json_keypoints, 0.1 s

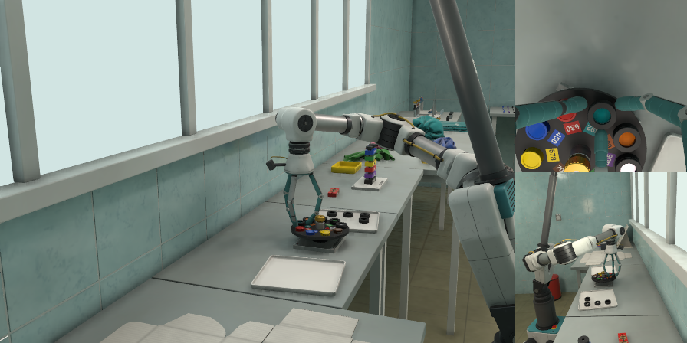R 613 -76 881, 0 0 -100, 7 -100 0, 37, tips 0 -25 199, 21 13 199, -21 12 199. Base. Camera -80 1295 1361, 51 -84 -21, -86 -51 -2
{"arm": {"points": [612.5, -76.8, 1000.8, 610.7, -48.3, 880.9, 614.9, -104.7, 880.7], "thumb": [0.0, -24.7, 199.3], "index": [21.1, 12.6, 199.1], "middle": [-21.4, 12.4, 199.1]}, "base": [0.0, 0.0, 0.000]}

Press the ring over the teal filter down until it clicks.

{"arm": {"points": [612.5, -77.5, 1007.7, 610.7, -48.6, 887.7, 615.0, -105.8, 887.6], "thumb": [0.0, -24.8, 199.4], "index": [22.1, 12.6, 199.1], "middle": [-21.5, 12.5, 199.1]}, "base": [0.2, 0.0, 0.000]}
